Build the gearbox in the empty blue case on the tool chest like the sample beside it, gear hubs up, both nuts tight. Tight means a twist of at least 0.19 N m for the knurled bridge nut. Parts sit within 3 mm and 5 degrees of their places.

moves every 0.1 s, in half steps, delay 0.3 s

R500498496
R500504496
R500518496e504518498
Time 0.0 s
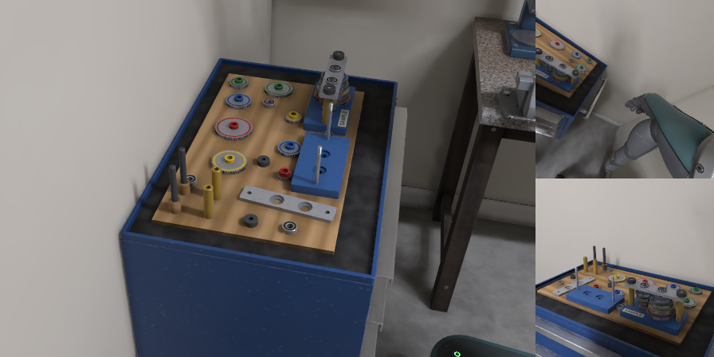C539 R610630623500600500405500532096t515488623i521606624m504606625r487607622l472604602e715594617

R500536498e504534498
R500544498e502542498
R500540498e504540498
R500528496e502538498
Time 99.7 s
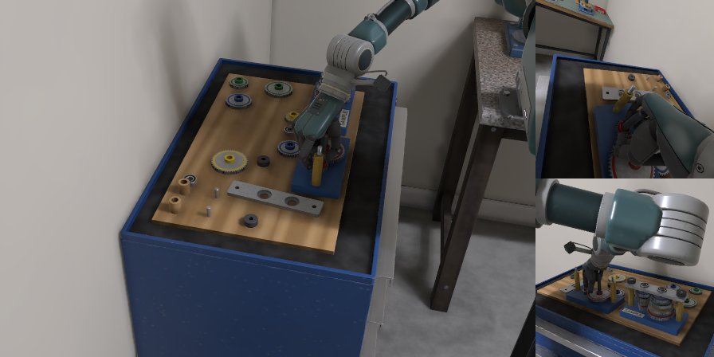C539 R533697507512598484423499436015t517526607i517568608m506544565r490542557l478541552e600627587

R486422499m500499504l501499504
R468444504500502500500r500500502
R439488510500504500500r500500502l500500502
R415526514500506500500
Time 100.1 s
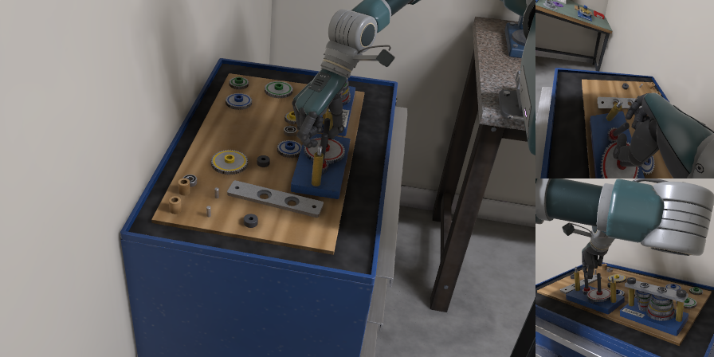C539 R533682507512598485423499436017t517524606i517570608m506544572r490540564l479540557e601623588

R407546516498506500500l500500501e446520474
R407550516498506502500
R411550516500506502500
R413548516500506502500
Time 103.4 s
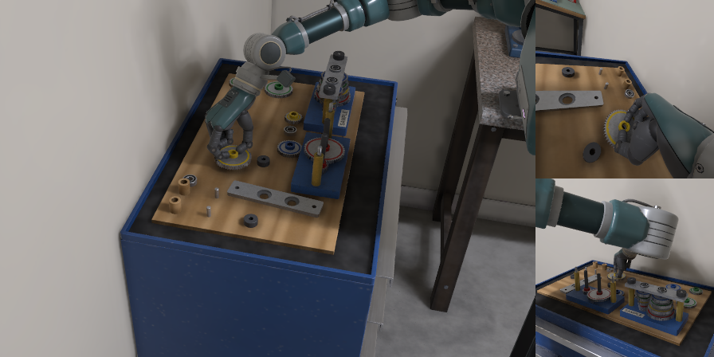C539 R490699517509598482417498444006t518531607i518562609m506543568r490540560l479539554e576634572

R599436519498500500500m500501498l500501499
R595438517r499501499l500501499
R589440516
R571452513
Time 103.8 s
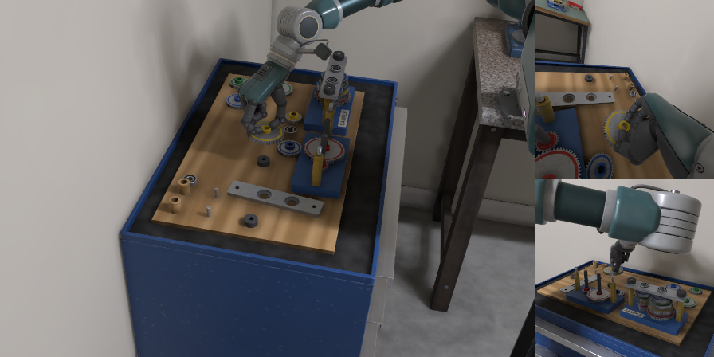C539 R508686521509598481417497444006t519531607i518562609m506543564r490541557l479540552e590626583

R552466508m500501499r500502499l500501499
R526482502
hold
hold
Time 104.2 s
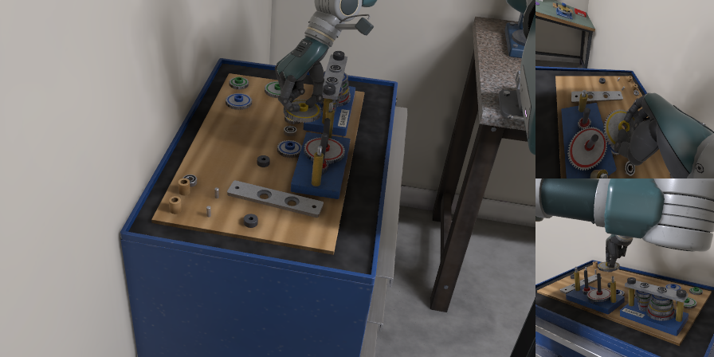C539 R524676525508598481417497444007t519531607i518562609m506544563r490541557l479541551e607619590

hold
R523500490502500498500
R543502481
R550508477502500498500
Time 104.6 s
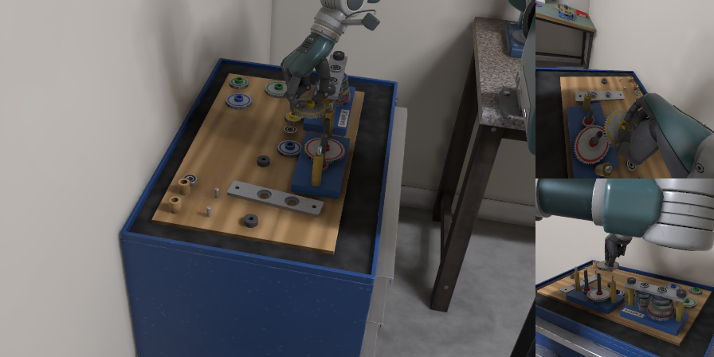C539 R526674525509598481417497444007t519531607i518562609m506545562r490543556l478542550e610618591

R541512481502500498500
R525518486
R511520493
R502512496
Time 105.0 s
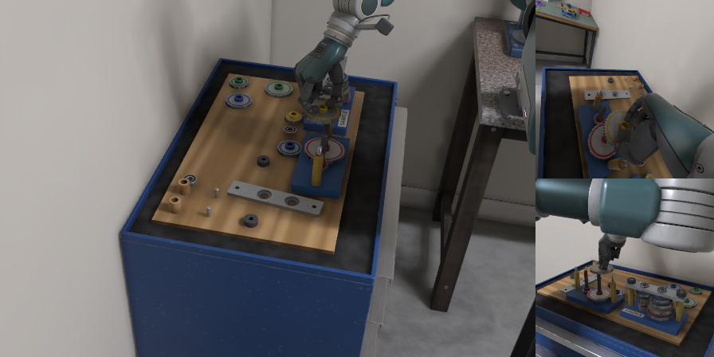C539 R534676522510598483417499444007t519531607i518562609m506545562r490543556l478542550e613617592

hold
hold
hold
hold
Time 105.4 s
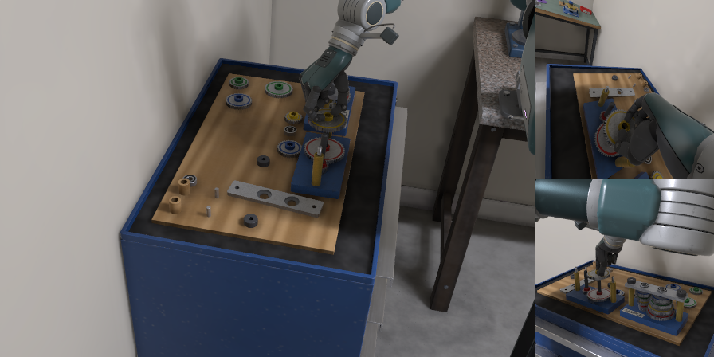C539 R535679521511598483417499444007t519531607i518562609m506545562r490543556l478542550e614618592

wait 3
R500516496
R500536496
R502554498t501521486i505478485
R502556498e492510497
R504546496
